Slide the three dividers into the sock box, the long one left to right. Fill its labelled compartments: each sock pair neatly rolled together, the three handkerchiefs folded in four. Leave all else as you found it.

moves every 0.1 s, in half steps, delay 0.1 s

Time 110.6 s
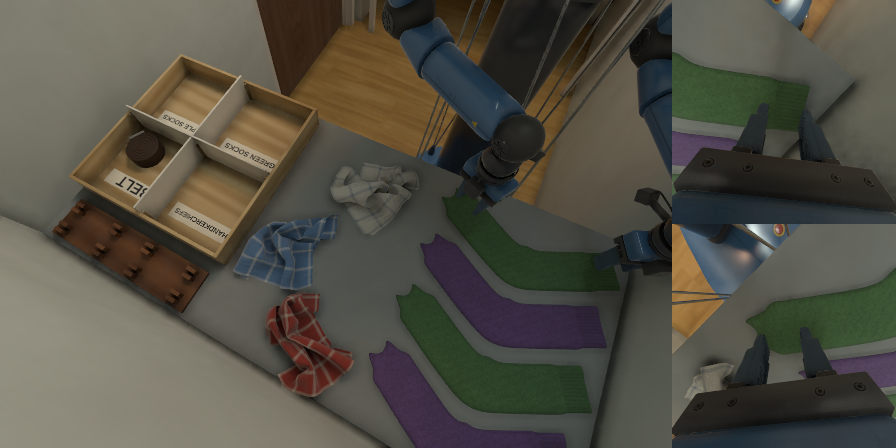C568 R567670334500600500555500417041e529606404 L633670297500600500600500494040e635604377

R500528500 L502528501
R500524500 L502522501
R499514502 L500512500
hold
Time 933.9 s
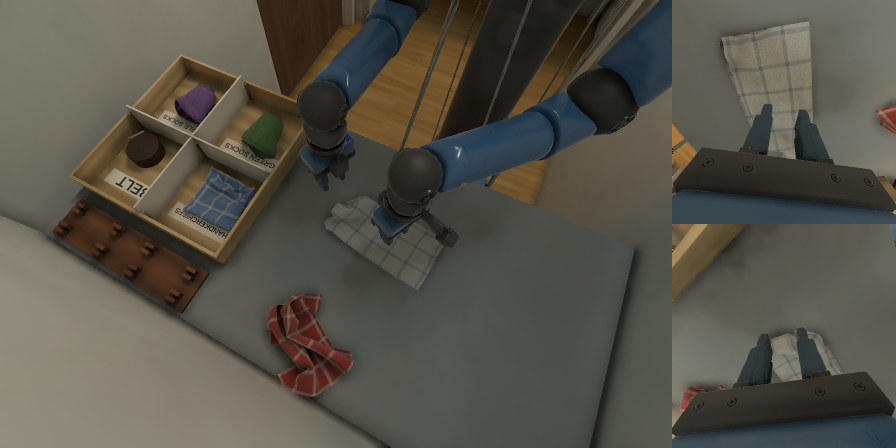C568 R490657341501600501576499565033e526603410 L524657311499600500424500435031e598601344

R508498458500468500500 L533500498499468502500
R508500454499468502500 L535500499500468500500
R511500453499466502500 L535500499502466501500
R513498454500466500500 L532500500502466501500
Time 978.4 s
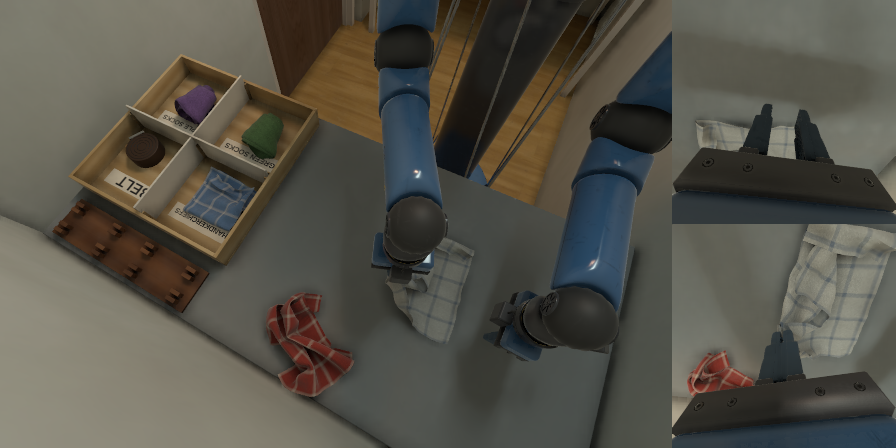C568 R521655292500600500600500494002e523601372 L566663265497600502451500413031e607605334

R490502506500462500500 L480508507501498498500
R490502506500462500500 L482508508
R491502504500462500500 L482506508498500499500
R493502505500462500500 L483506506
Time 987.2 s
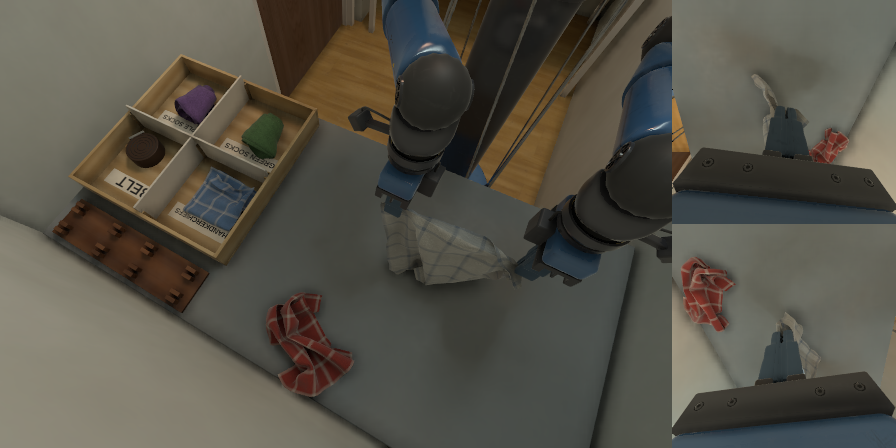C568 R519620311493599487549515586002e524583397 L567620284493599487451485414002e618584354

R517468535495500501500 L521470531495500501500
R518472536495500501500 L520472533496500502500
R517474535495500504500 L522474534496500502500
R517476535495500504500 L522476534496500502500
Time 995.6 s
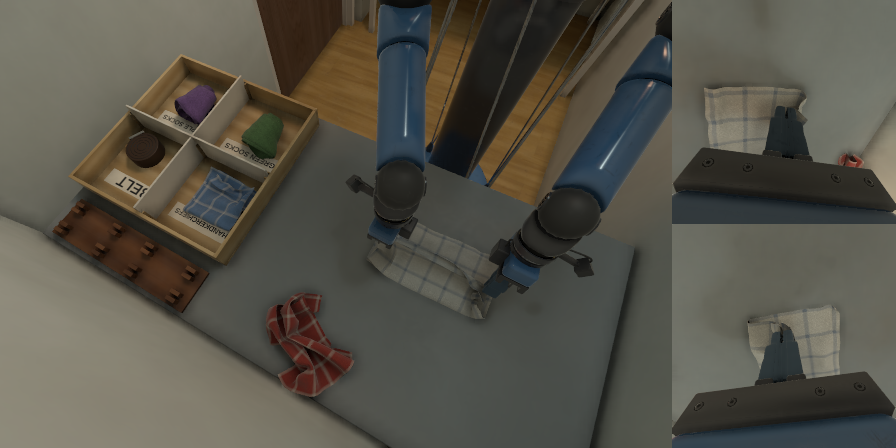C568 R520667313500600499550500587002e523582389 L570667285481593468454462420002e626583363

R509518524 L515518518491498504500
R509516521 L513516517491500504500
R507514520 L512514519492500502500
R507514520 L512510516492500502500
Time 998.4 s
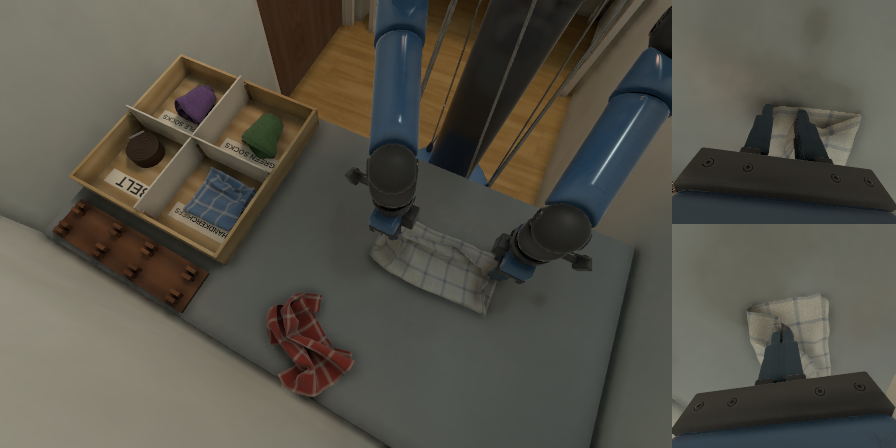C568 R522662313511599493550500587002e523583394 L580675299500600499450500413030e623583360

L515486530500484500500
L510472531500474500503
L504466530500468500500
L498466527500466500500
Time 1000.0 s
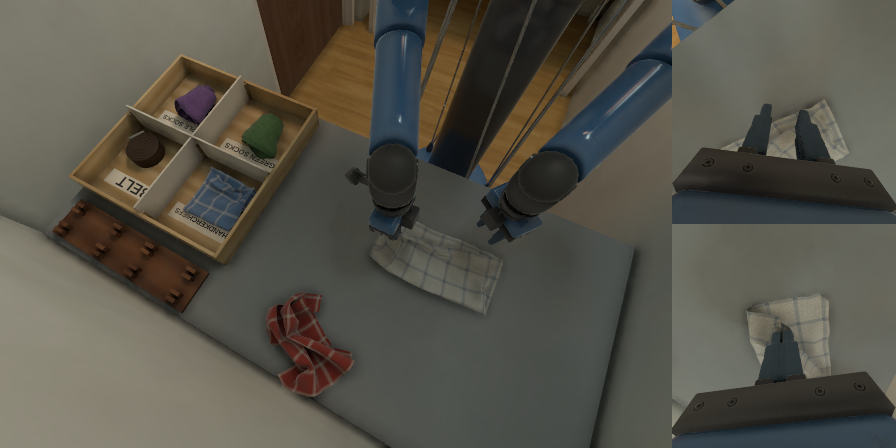C568 R522662313511599493550500587002e523583394 L572666316501600500546500411033e631582363

L472500516499462502500
L471500518499462502500
L470498520502464501500
L468498519502464501500
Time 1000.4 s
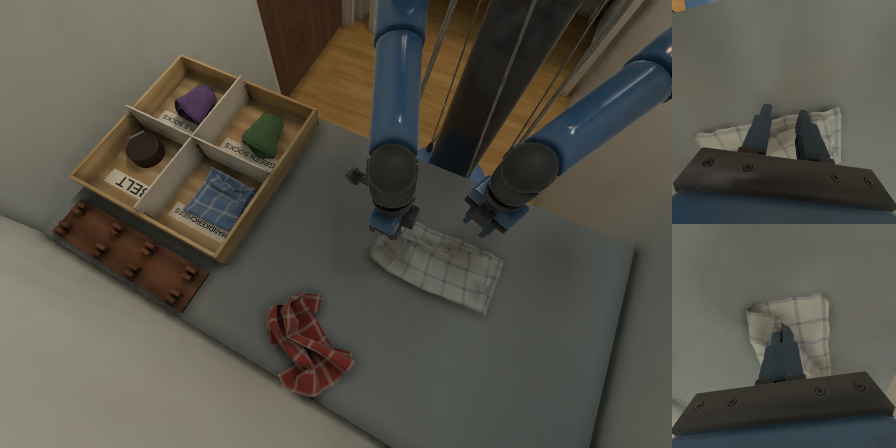C568 R522662313511599493550500587002e523583394 L566666320501600500570500428033e630582360

L467500518500462500500
L468500519500464500500
L480498511500478500500
hold
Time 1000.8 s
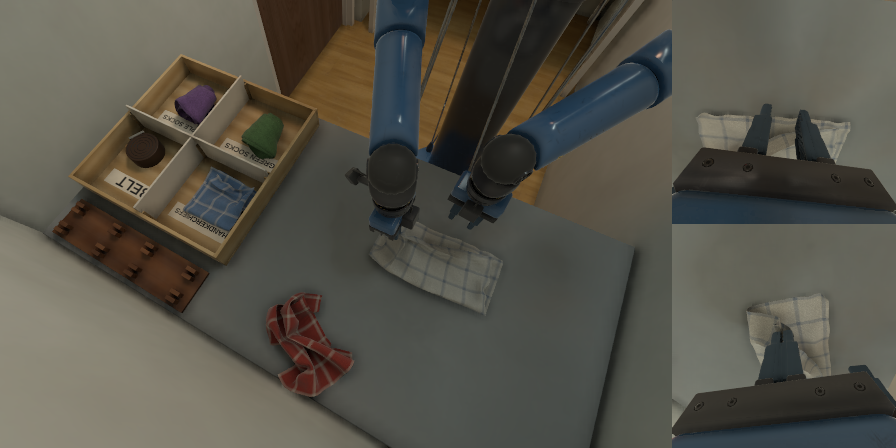C568 R522662313511599493550500587002e523583394 L559666323501600500586499449033e627583357

hold
L502500501
hold
hold
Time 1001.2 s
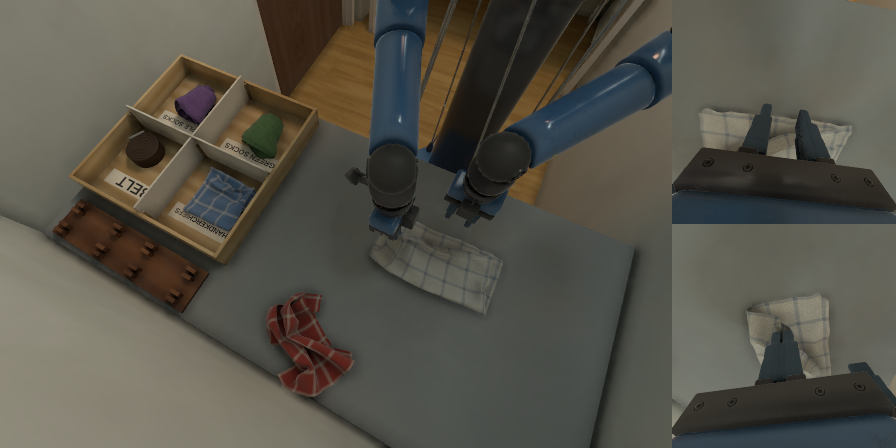C568 R522662313511599493550500587002e523583394 L559666324501600500587500450033e627583357

L490510490
L481518477499502502500
L479520476498502503500
L484520479498502503500
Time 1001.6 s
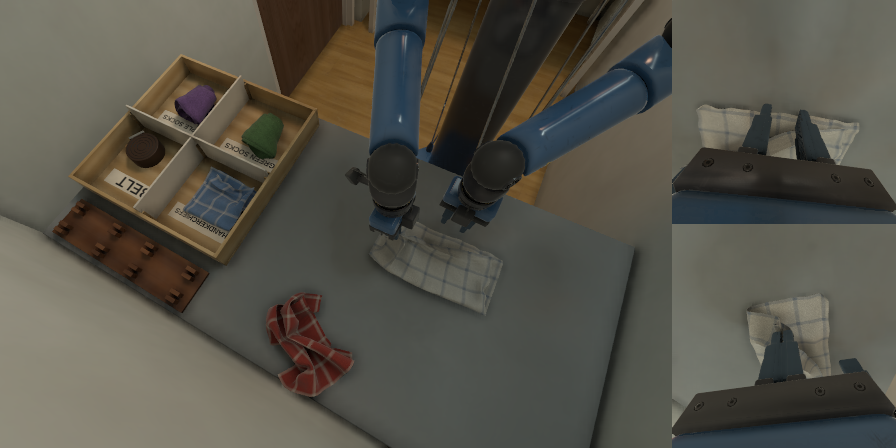C568 R522662313511599493550500587002e523583394 L556669320499600500586500449033e623583355

L487518486
L492518491497502501500
L498518496
L498516499499502502500
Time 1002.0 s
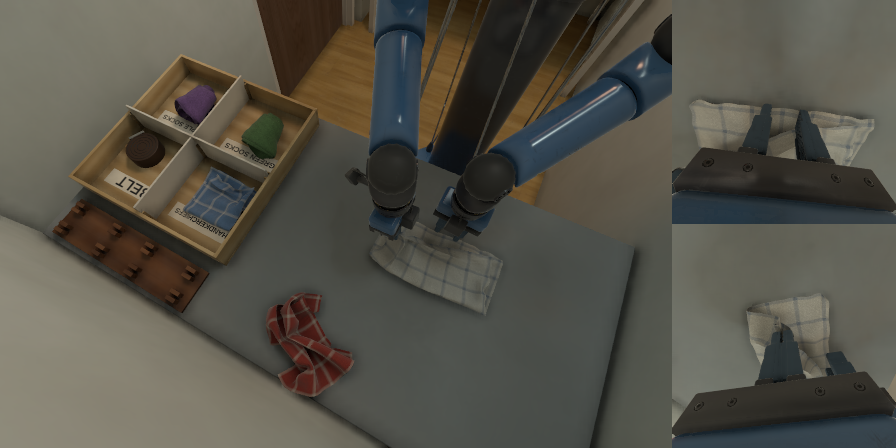C568 R522662313511599493550500587002e523583394 L554673318499600498586500448033e620584354

L500516500
L500516500
L500510500
hold
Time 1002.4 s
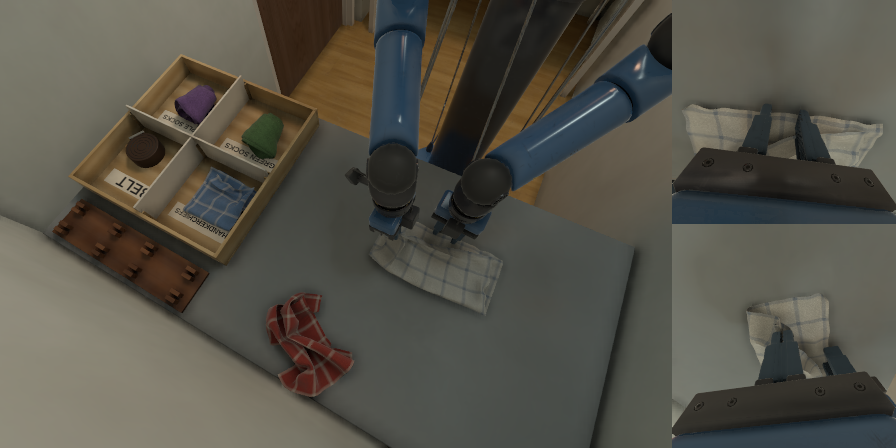C568 R522662313511599493550500587002e523583394 L554677318498600498585501448033e619584353

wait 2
L502500501498500499500
L502502501
L500504500
L500506500
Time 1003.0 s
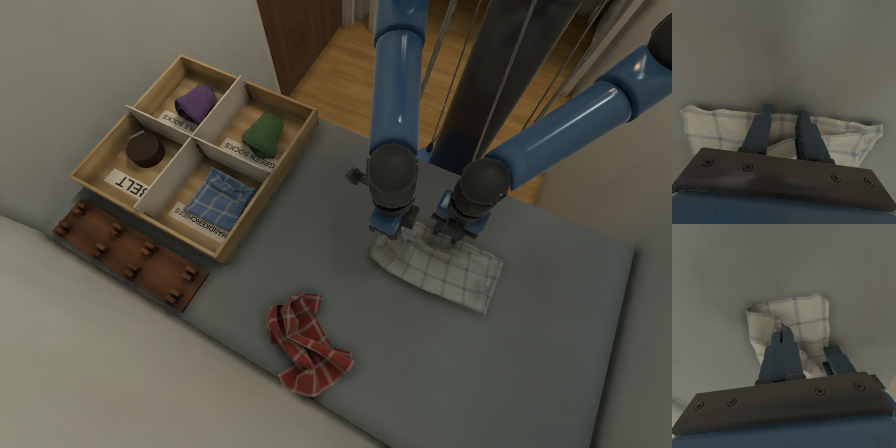C568 R522662313511599493550500587002e523583394 L554677318498600498585500448033e619584353

L500506500
L500504500
L500506500
L500506500501500498493
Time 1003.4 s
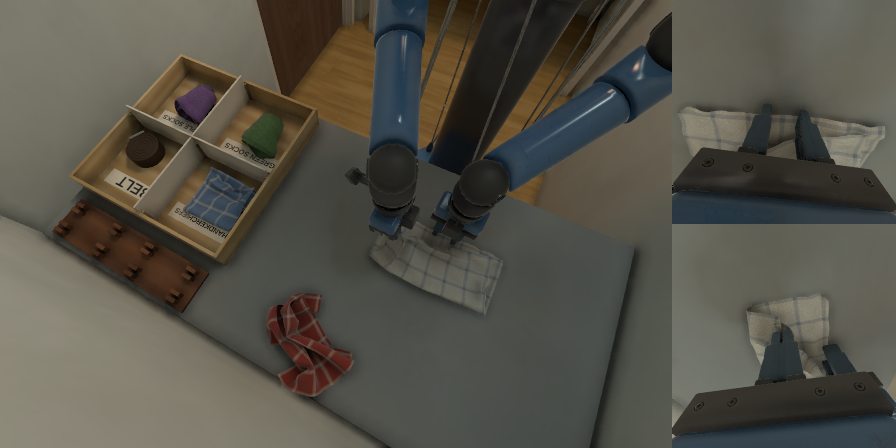C568 R522662313511599493550500587002e523583394 L554678318498600497585500448033e618584353

L503506499
L506504497500500500490
L507506495
L507506495500500500490
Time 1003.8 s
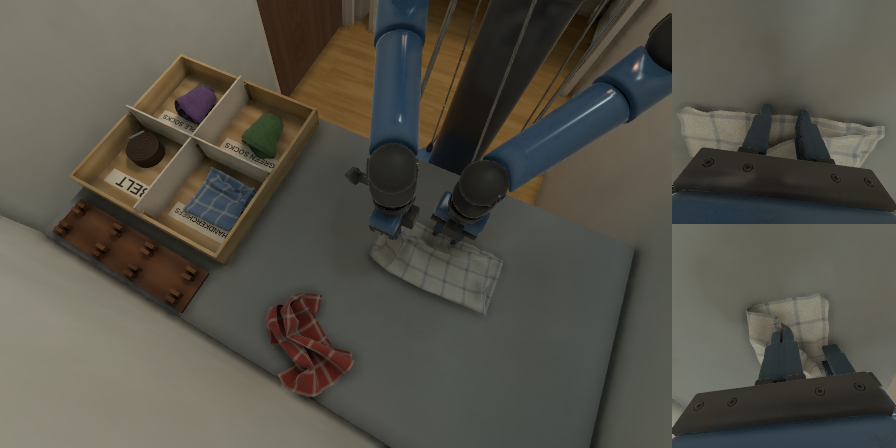C568 R522662313511599493550500587002e523583394 L554678317499600497585500448031e618584353

L508506498500500500490
L511506497500500500490
L512506495501500498490
L512506495501500498490
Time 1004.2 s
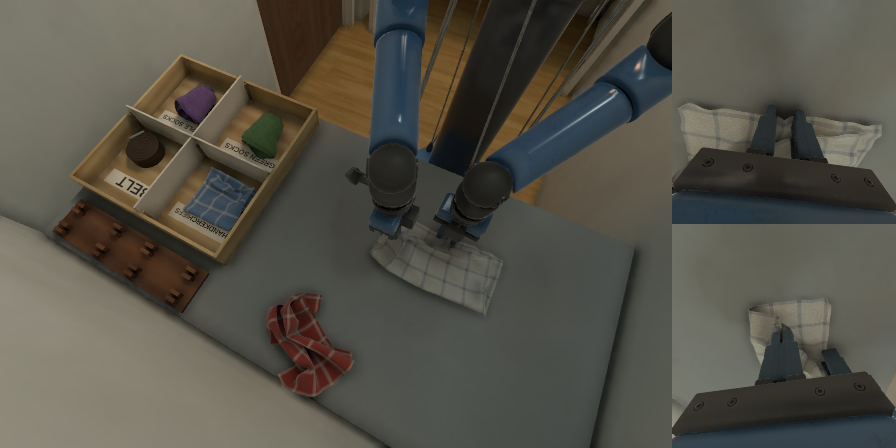C568 R522662314511599493550500587002e523583394 L556678316498600497585500448022e619584353

hold
L507506500500498500491
L504506500500498500494
L503504502
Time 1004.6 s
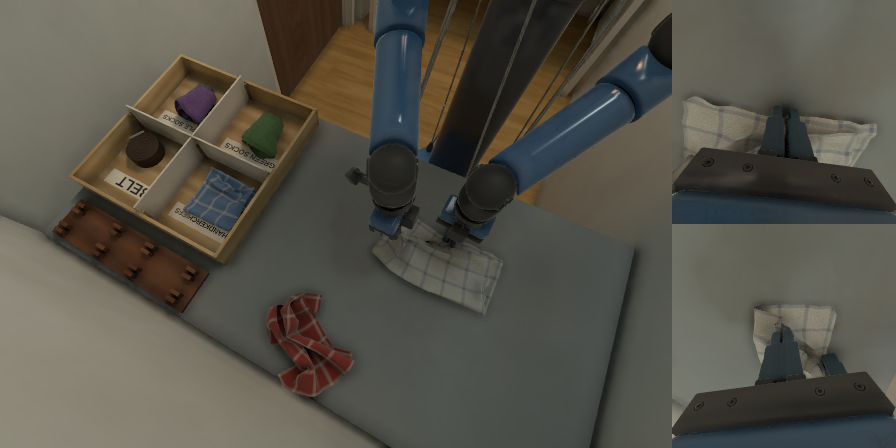C568 R522662313511599493550500587002e523583394 L557678316499600497586500448004e619584354

L502504501501500498495
L502504501
hold
hold
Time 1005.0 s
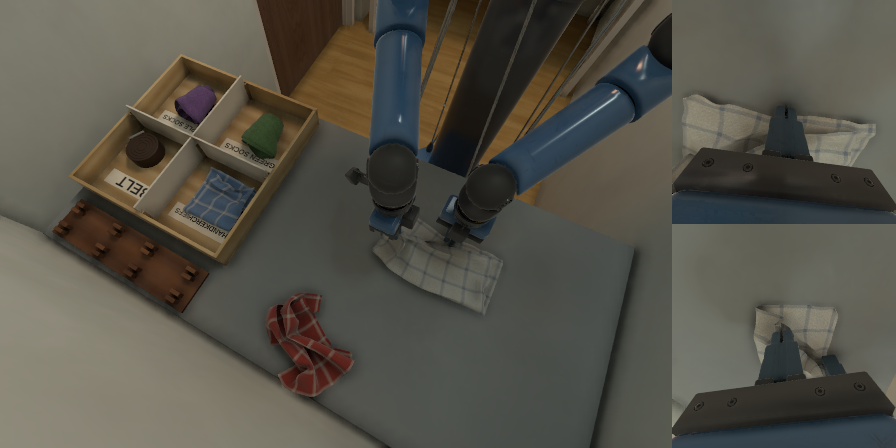C568 R522662313511599493550500587002e523583394 L557678316499600497586499448002e619584353

R508510509498506496500 L503502502495500504500
R516518521494514490500 L503498502492502507500
R518522524493516489500 L502494501491502508500
R516520521492516491500 L499494502492500507500
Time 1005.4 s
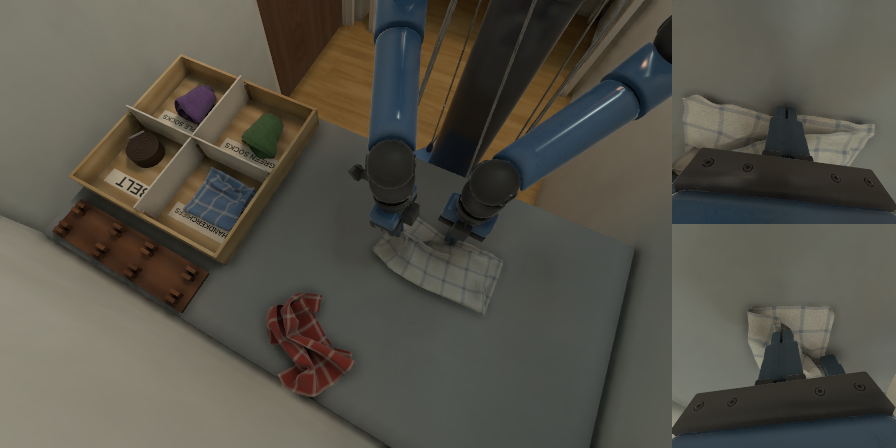C568 R525665317516598489556500583002e523583399 L557677316495600493585500448002e623583355

R515522518495512493500 L499496502494500503500
R513522517497506494500
R510522515498504496500
R508522514498504496500
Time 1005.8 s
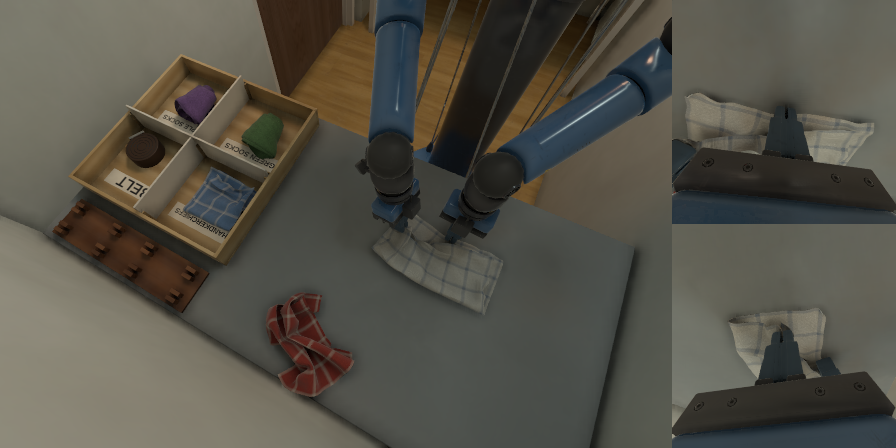C568 R528670321520597485562500579002e524584403 L557677316494599490585500448002e624583356

R507520511498504496500
R505514507497506498510
R502506504498504499508
R502504501498500499518
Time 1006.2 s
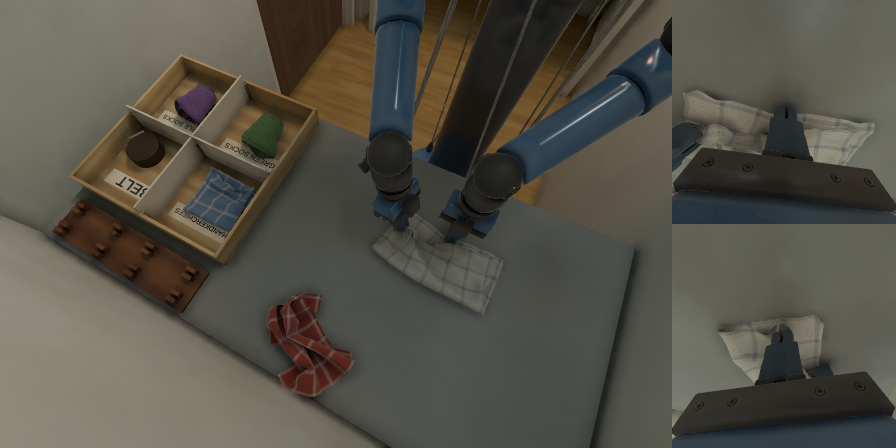C568 R529673322521596482564500577002e524584405 L557677316494599490585500448002e624583356

hold
R500502500
hold
R500500500500500500510
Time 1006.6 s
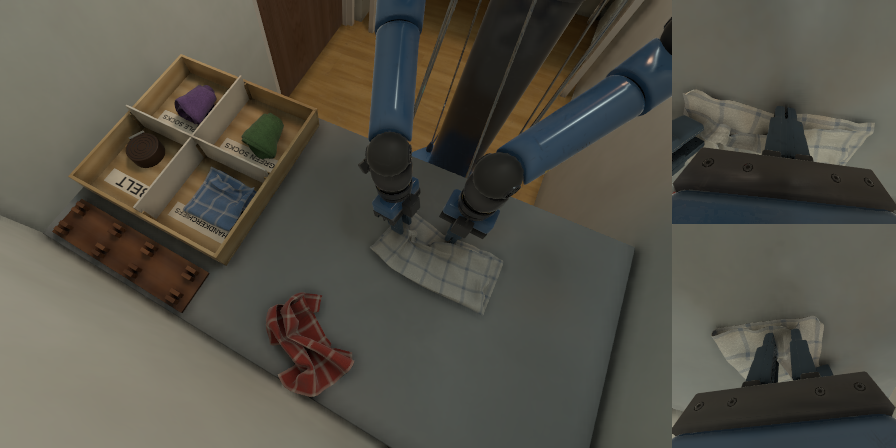C568 R529674322521596482564500577020e524584405 L557677316494599490585500448002e624583356

hold
R501500503
R504500509
R509500517502498501500
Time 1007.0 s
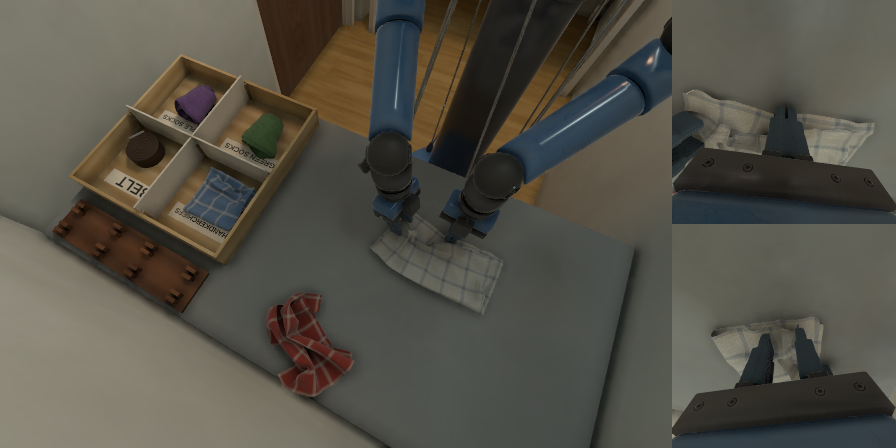C568 R530674323521596482564500577030e524584406 L557677316494599490585500448002e624583356

R514500527502496501500
R519500532500496500500
R516500528
R512498523500496500500
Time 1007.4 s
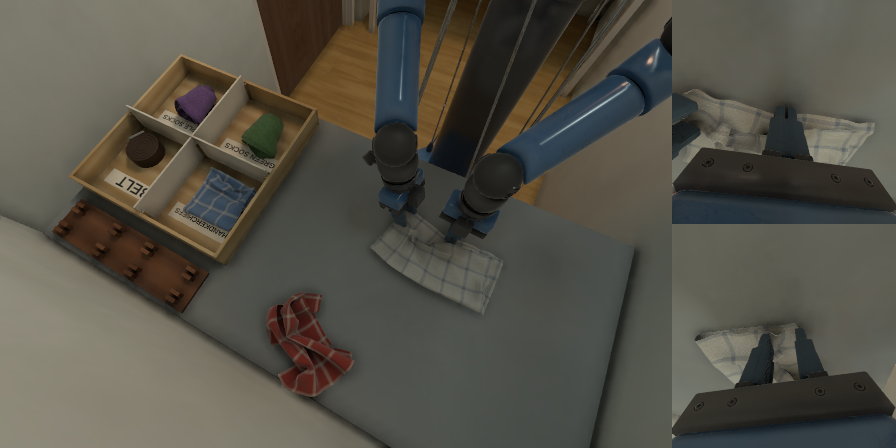C568 R533674329521596483562500578030e524583411 L557677316494599490585500448002e624583356

R501486519502492501500
R490474513502488501503
R485464510502486504500
R484460512502486504500
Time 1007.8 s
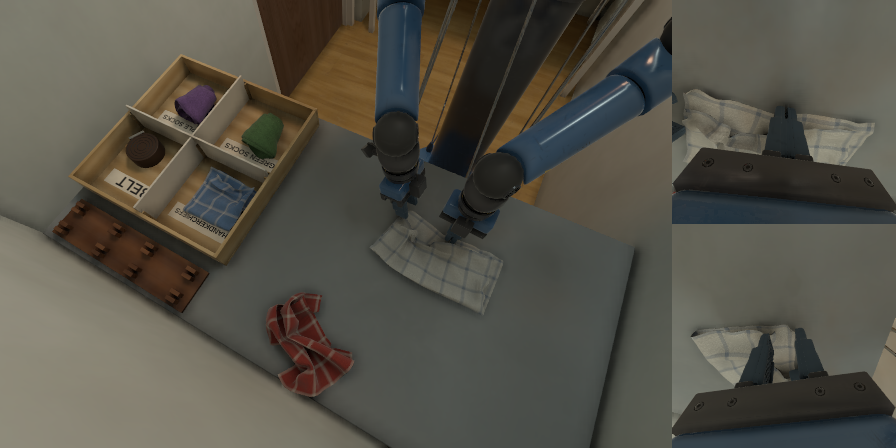C568 R532669332521597486555500583030e525583415 L557677316494599490585500448002e624583356

R485462505502478504500
R487468495501470505500
R484474484501466505500
R480476475501466505500
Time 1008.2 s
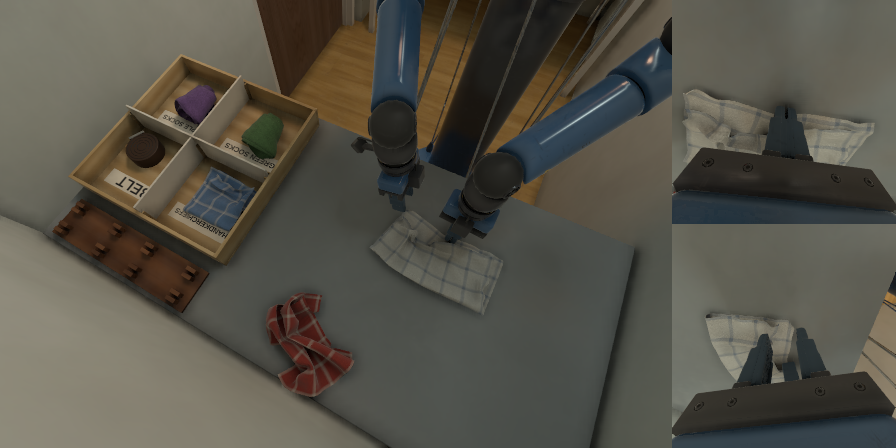C568 R528662332520598491537501593033e525583414 L557677316494599490585500448002e624583356

R476476465501468505500
R471478458501468505500
R466480450503466506500
R463482444501466505500
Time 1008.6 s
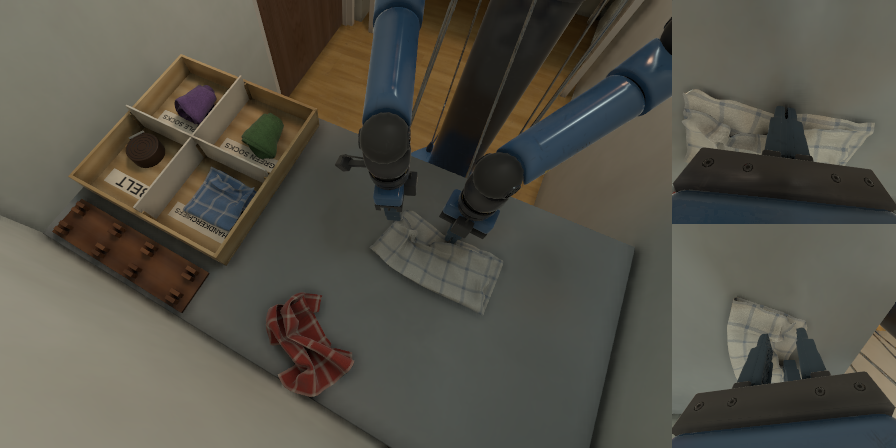C568 R522657323517598497512501599033e523583402 L557677316494599490585500448002e624583356

R460486438501466505500
R460488438501470505500
R476492458500482504500
hold
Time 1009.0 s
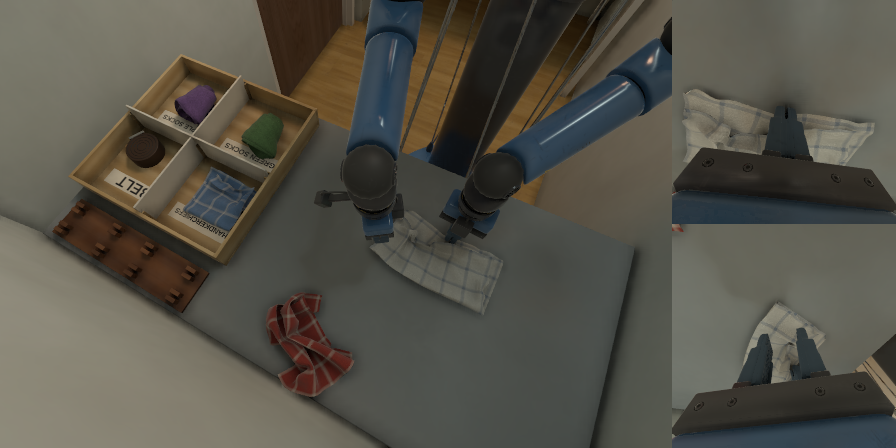C568 R514654311514599501491500600033e521582387 L557677316494599490585500448002e624583356

hold
R501498503500500500500
hold
R502500497500498500500
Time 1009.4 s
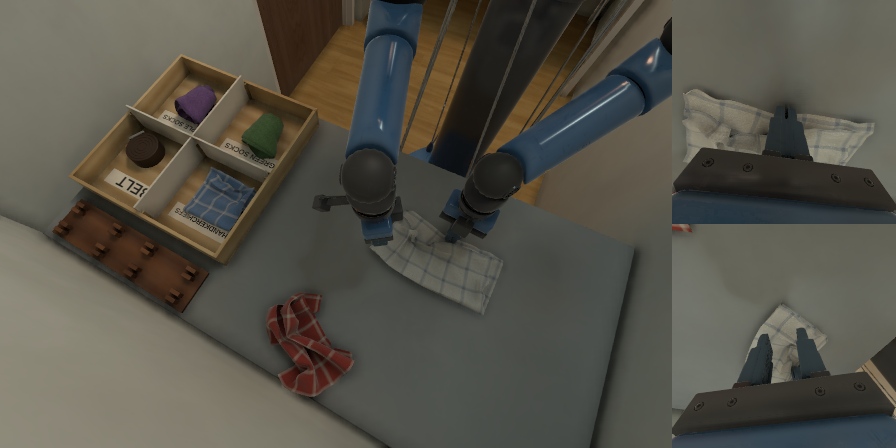C568 R514654311514599501491500600033e521581387 L557676316494599490585500448002e624583356

R514498487499484502500
R526496478499470502500
R530496476499466502500
R530496476499464502500
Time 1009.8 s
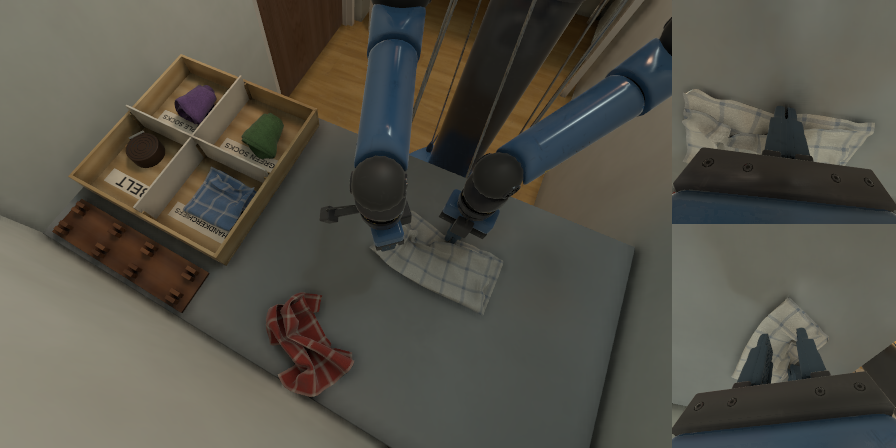C568 R519654307512599503473500596033e521581383 L557677316494599490585500448002e624583356

R532496477499464502500
R531494474498464503500
R531496474498464503500
R531494474497464501500
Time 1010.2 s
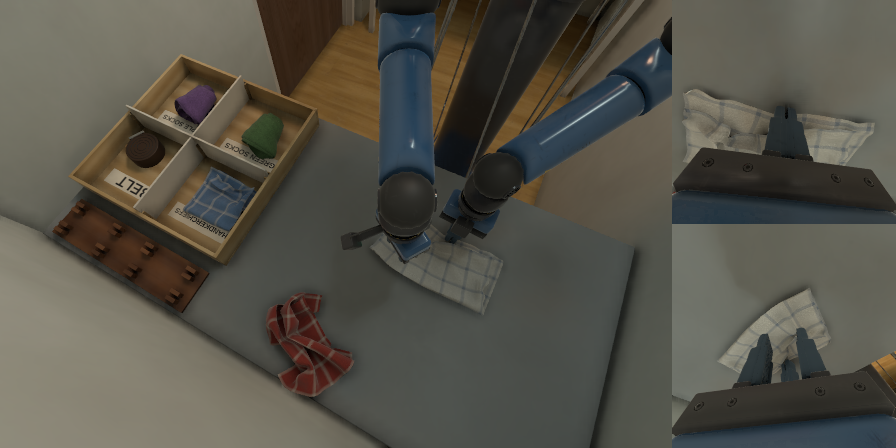C568 R526653301509599505447500585033e523579377 L557677316494599490585500448002e624583356

R530494476497464501500
R530496476499464502500
R530496476499464502500
R531494474499464502500
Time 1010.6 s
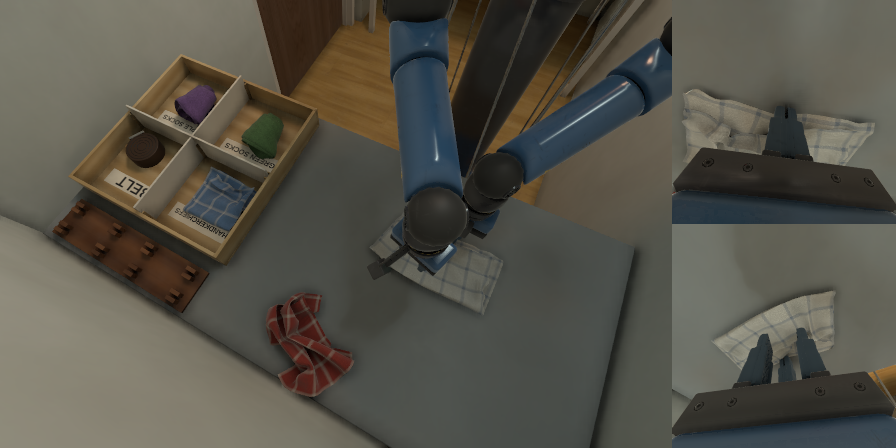C568 R533652296506600506426500567033e526576370 L557677316494599490585500448002e624583356

R531494474499464502500
R527496477499466502500
R518498485499480502500
hold
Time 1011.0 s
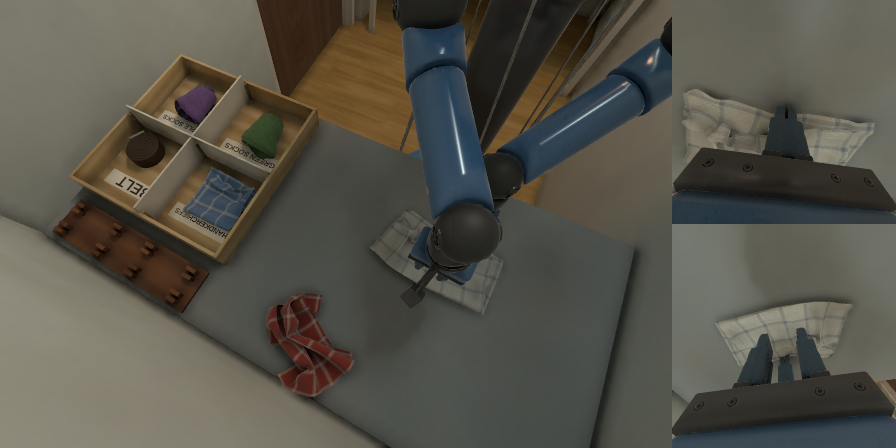C568 R538651291503600507413499548033e528573364 L557677316494599490585500448002e624583356

hold
R499498502498500499500
hold
hold
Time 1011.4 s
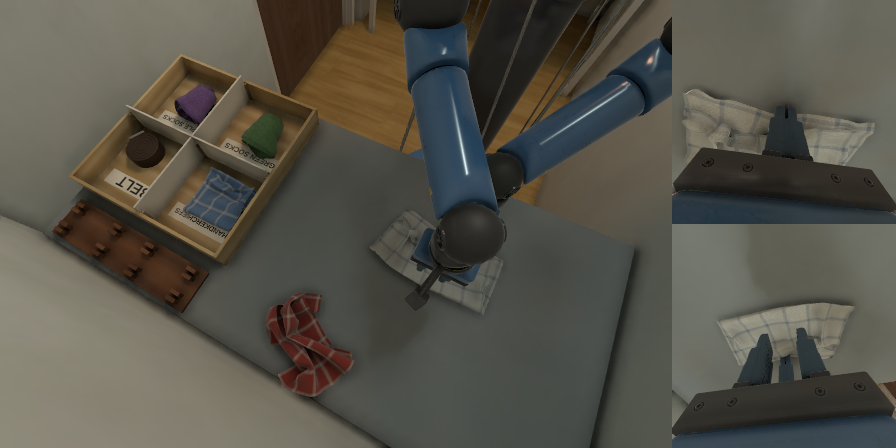C568 R538651291503600506412500548033e528573365 L557677316494599490585500448002e624583356

hold
R500506500
R500512500e501510498 L501498498e507512504
R500520500e500522500 Le510522506
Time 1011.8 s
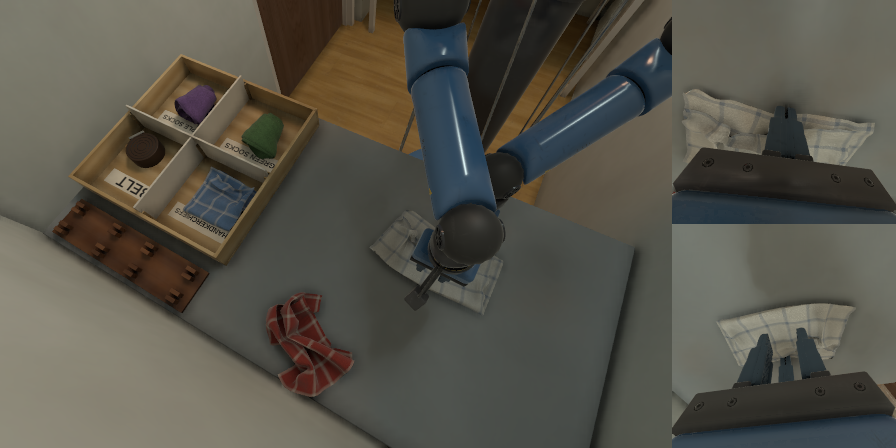C568 R538653291503600506412500548033e528574364 L557677316494599490585500448002e624584356

R500526500e500530500 Le512528507
R500530500e500534500 Le512532507
R500534500e500538500 Le512536507
R501536503e500538500 Le512536507
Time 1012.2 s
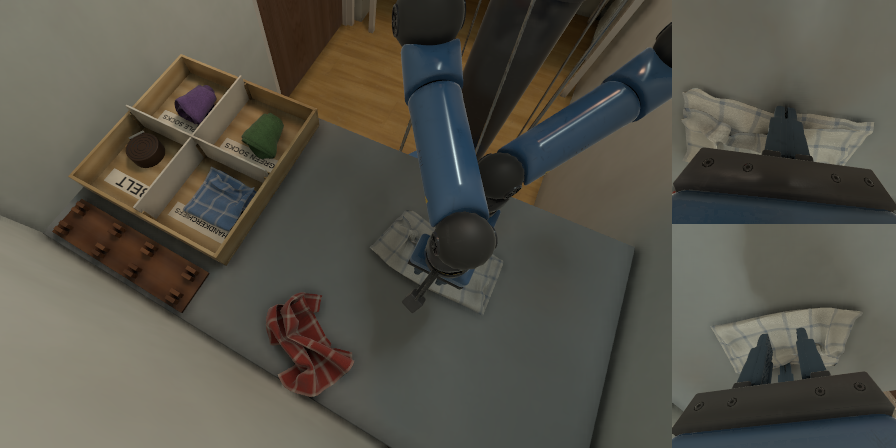C568 R538660291503600506412500548033e528581364 L557676316494599490585500448002e627591358

R501536503e500536500 Le510534506
R500534500e501534498 L499500502e509532505
R500528500e501530498 Le507530504
R500520500e500522500 L500502500e505522503
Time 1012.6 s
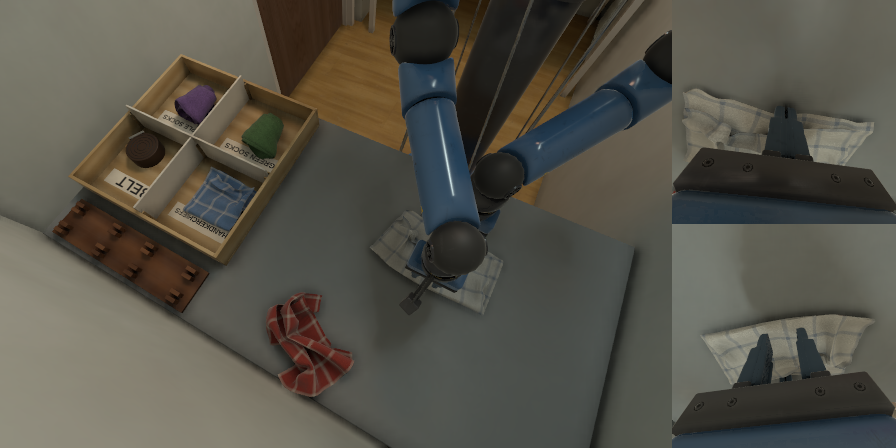C568 R538667291503600506412500548033e528589365 L557676316494599490585500448002e629598359

R500514500e500514500 Le502514501
hold
hold
hold
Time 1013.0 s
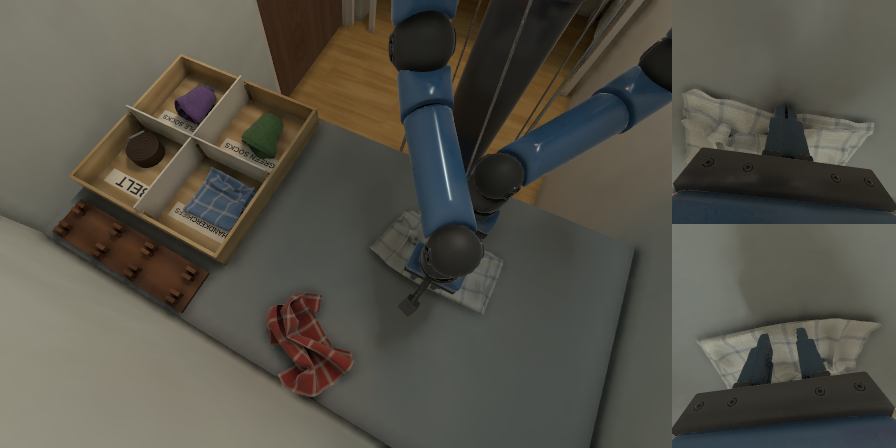C568 R538669291503600506412500548033e528591365 L557677316494599490585500448002e629600359

hold
R501508503
R500516504499500502500
R500518504
R499516502497500501500
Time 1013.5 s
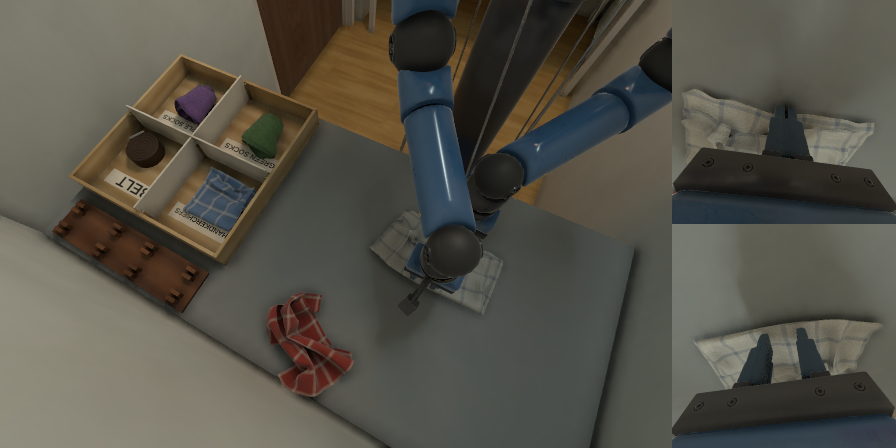C568 R538671292503600506412500548033e529591365 L557677316494599490585500448002e629600359

R500516500
R499516502
R500514500
R500514500
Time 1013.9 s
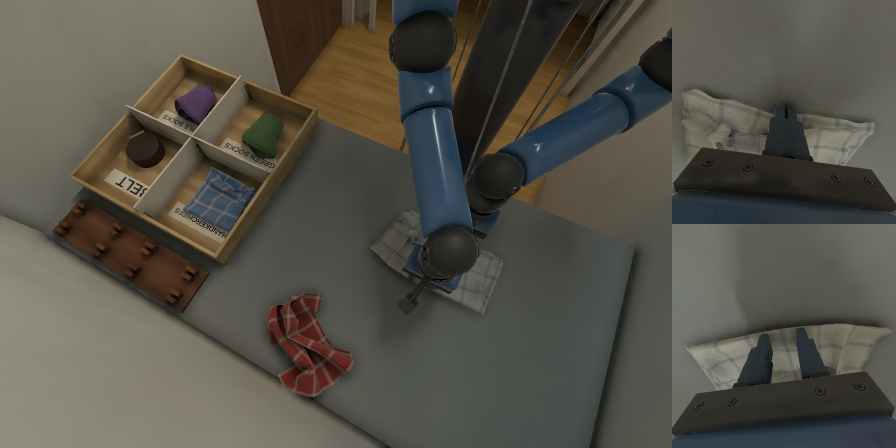C568 R538675292503600505412500548033e529590364 L557677316494599490585500448002e629600359

hold
R500502500
hold
hold
hold
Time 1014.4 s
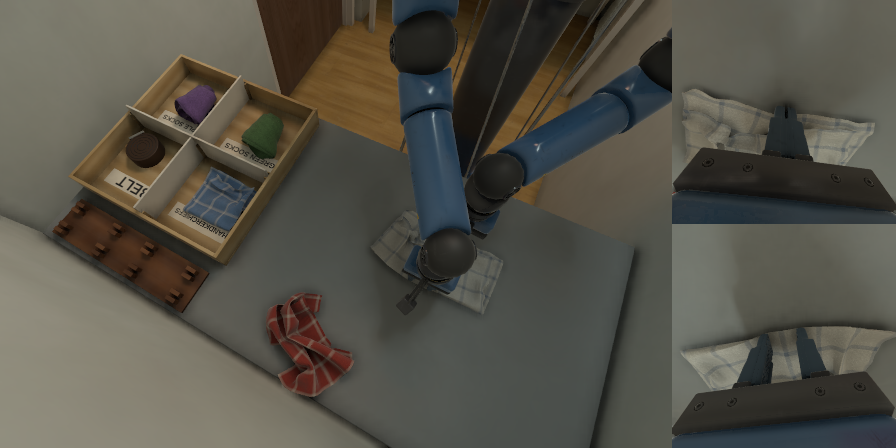C568 R538676292503600505412500548033e529590364 L557677316494599490585500448002e629600359

R501500498
R503502499
hold
R500502500
hold
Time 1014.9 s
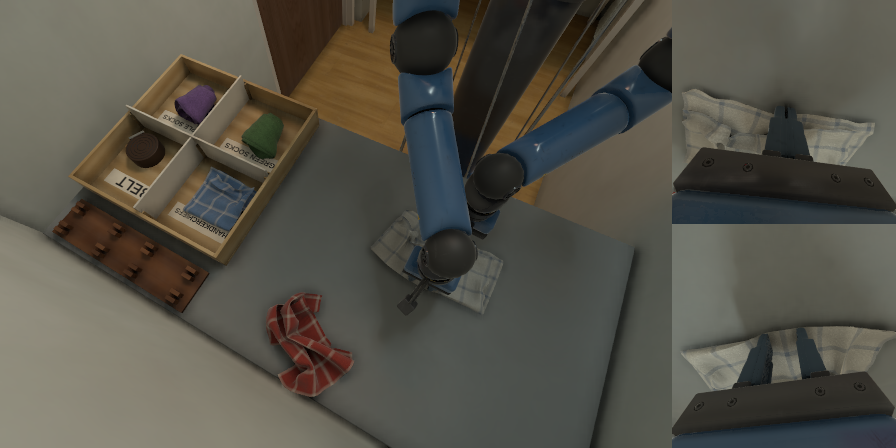C568 R538677292503600505412500548033e529590363 L557677316494599490585500448002e629600359

R500502500
hold
R500502500500500500493
R503502499
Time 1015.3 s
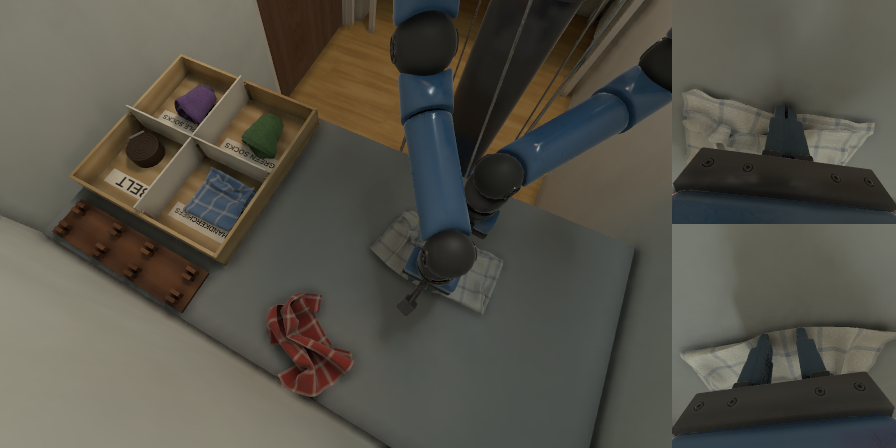C568 R538677292503600505412500548033e529590363 L557677316494599490585500448002e629600359

R505502499500500500490
R506502497
R506502497500500500490
R505504499500500500490
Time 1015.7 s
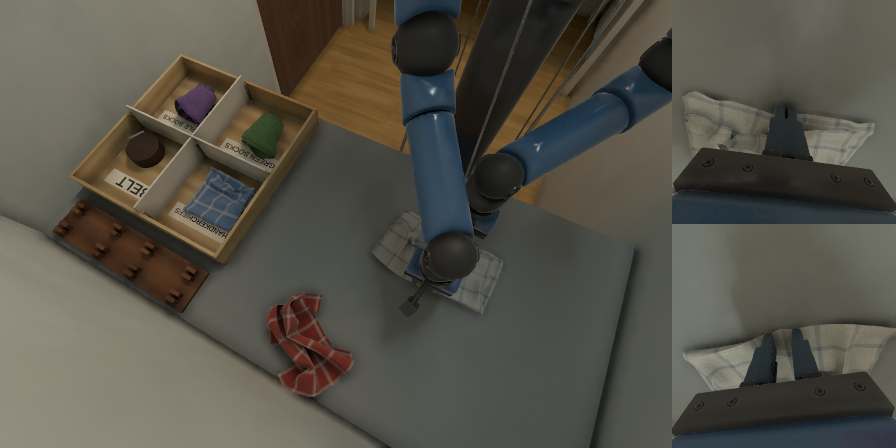C568 R540677291503600505412500548013e529589362 L557677316494599490585500448002e629600359

R505504499502500501493
R508504498502500501493
R509506496500500500493
hold
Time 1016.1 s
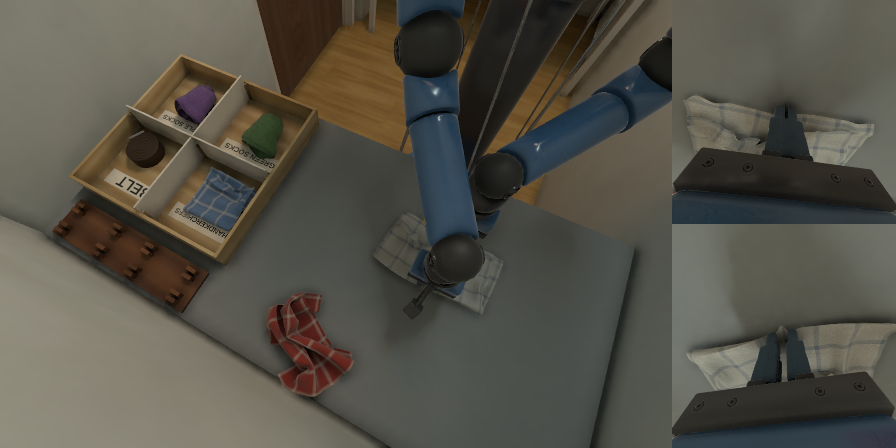C568 R541677290502600505412500548003e530588360 L557677316494599490585500448002e629600359

R502504501
hold
R501506503500500500495
hold
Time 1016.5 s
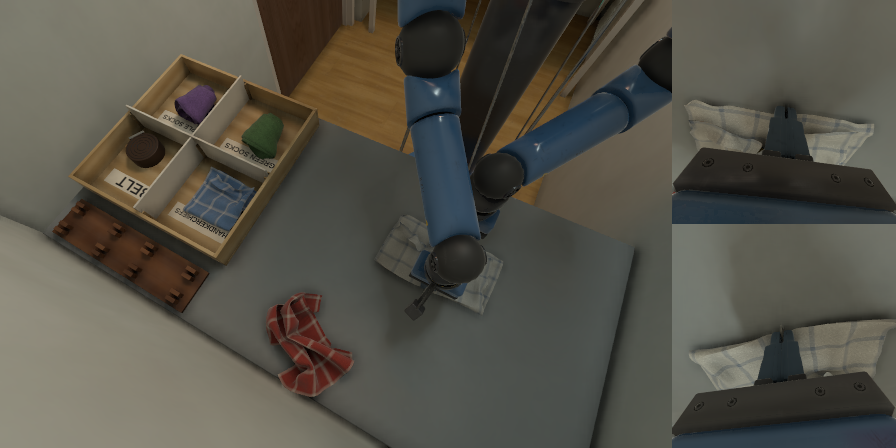C568 R542677290502600504412500548002e530588360 L557677316494599490585500448002e629600359

hold
R501500503503500499500 L498494499
R501494503 L499490497
R501486503501502498500 L499486497
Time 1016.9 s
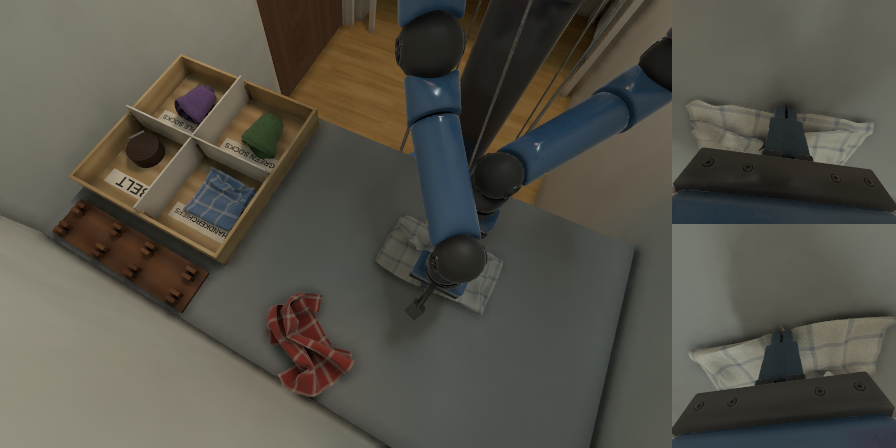C568 R542677290502600505412499548002e530588360 L557676316494599490585500448002e629600359

R501482503501502498500 L500486500503498499500
R501482503 L500484500
R502480501503502499500 L500482500
R502478501 L502480501
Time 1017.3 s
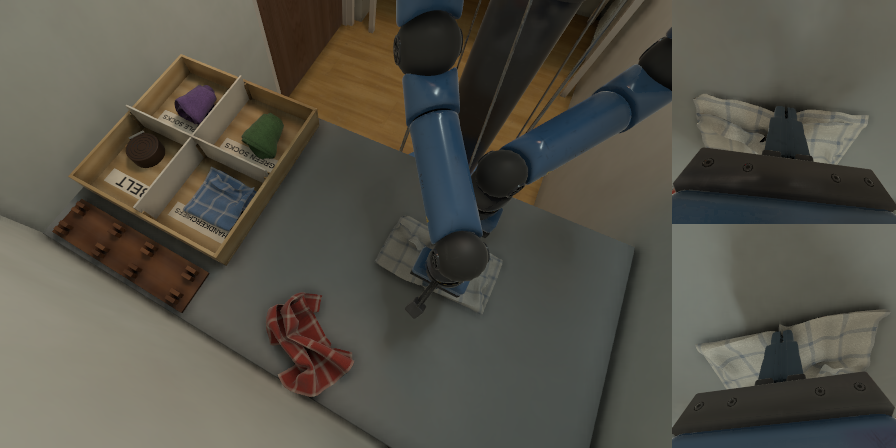C568 R542673291503600506413500550002e530589362 L557672316494599491586501448002e629600359

R500476500 L500480500
R499478502 L500478500
R500476500 L500474500
R500472500 L500472500
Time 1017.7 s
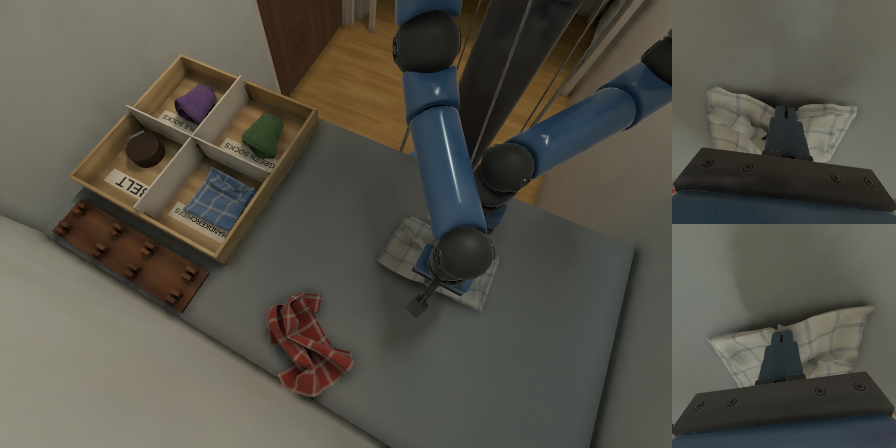C568 R542668290503600507413500550002e530590364 L557667316494599491586501448002e630600359

R500470500 L498470499
R500468500 L500470500
R500468500 L500468500
R500468500 L500466500
